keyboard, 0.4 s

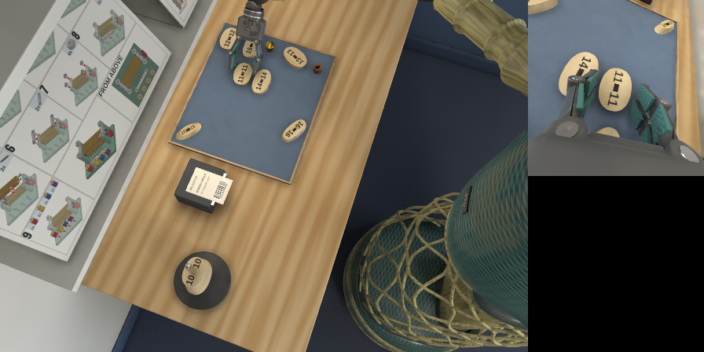R -63 1330 828, -20 71 -68, -96 -1 27, 64. Base. Camera 1369, 0 95 32, 100 0 0

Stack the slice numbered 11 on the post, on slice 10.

> a4 s17
